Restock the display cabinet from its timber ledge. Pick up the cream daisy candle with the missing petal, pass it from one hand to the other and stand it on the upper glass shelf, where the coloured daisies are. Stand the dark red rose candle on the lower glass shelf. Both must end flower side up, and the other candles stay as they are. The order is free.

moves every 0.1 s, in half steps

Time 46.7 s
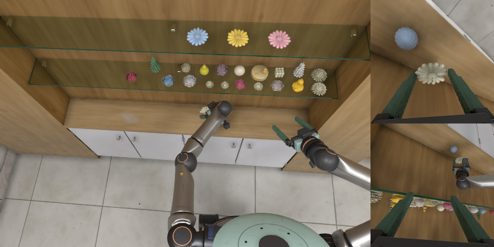C567 R574770362471558576407500464080e653738279 L506851412473590535420500439068e482794332

L499486496500506500500
L500470488500514500500e464504500
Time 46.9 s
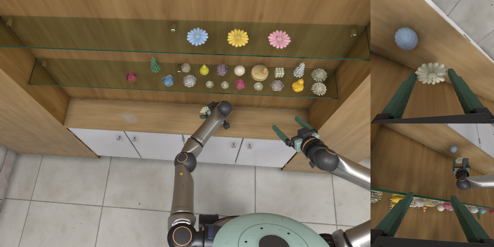C567 R575770362471558576407500464080e653738279 L506850411474590535419500441068e480794332

R500500500 L501452480500522500500
L502442471498530500500
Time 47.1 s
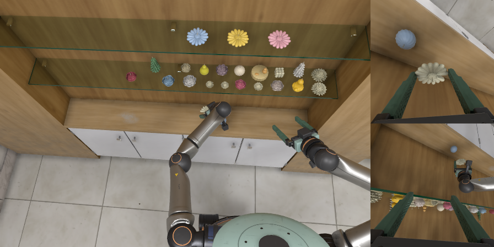C567 R574770362471558576407500464080e653738279 L506845409477590538415500448068e475794332

L507434465498534498500
L515434463498536498500
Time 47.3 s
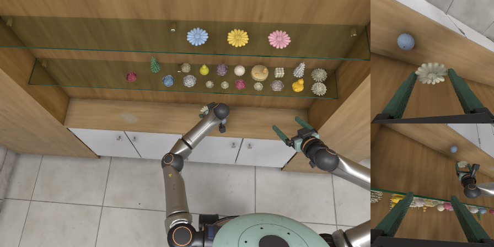C567 R575770362471558576407500464080e653738279 L507838405482590540409500459068e467792331

L528438459500536500500
L542444457500536500500
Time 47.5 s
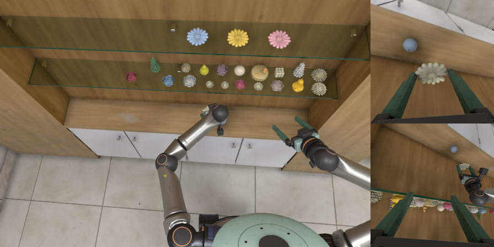C567 R575770362471558576407500464080e653738279 L510831401488590543404500472068e463790330

L547446454498538500500
L550448456498536500500
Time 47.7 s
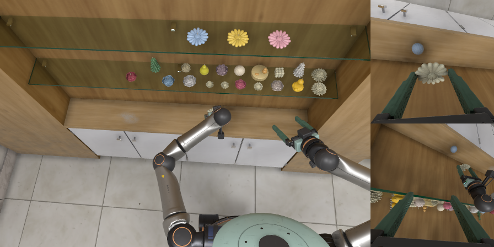C567 R575770362471558576407500464080e653738279 L515825396494590544401500487068e461788330

L552448455498536500500
L552448457498538500500
